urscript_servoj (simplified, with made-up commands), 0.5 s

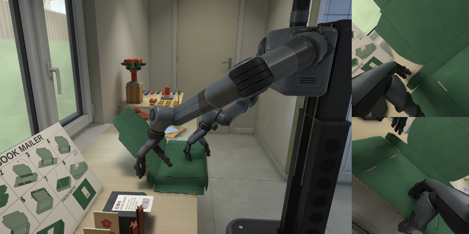R joints 8 24 -58 105 0 -76 62, 408 -35 730, -25 0 -97, 97 3 -25, 74, tips 17 2 123, 28 91 125, 6 92 124, -17 93 121. L joints 60 52 -89 87 62 -51 56, 586 191 780, -37 3 -93, -93 7 37, 96, tips 17 11 122, 29 -104 124, 6 -105 125, -18 -105 121. Torso joints 688. Base. Camera 467 1025 1242, 5 -96 -29, -100 -6 1
right: servoj([0.1444, 0.4226, -1.0058, 1.8241, -0.0018, -1.3332, 1.0795])
right: rq_move(59)
right: set_thumb([0.017, 0.002, 0.123])
right: set_index([0.028, 0.091, 0.125])
right: set_middle([0.006, 0.092, 0.124])
right: set_ring([-0.017, 0.093, 0.121])
left: servoj([1.0521, 0.8994, -1.5481, 1.5248, 1.0833, -0.8854, 0.9750])
left: rq_move(0)
left: set_thumb([0.017, 0.011, 0.122])
left: set_index([0.029, -0.104, 0.124])
left: set_middle([0.006, -0.105, 0.125])
left: set_ring([-0.018, -0.105, 0.121])
set_torso([0.688])
set_base([0.000, 0.000, 0.0000])

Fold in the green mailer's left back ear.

right: servoj([0.1532, 0.4122, -1.0014, 1.7842, 0.0524, -1.3316, 1.0600])
right: rq_move(46)
right: set_thumb([0.017, 0.003, 0.124])
right: set_index([0.029, 0.100, 0.124])
right: set_middle([0.006, 0.095, 0.126])
right: set_ring([-0.017, 0.092, 0.121])
left: servoj([0.9954, 0.9681, -1.5668, 1.6967, 0.9478, -0.8959, 1.1234])
left: set_thumb([0.016, 0.011, 0.122])
left: set_middle([0.006, -0.104, 0.125])
set_torso([0.686])
set_base([0.000, 0.000, -0.0001])
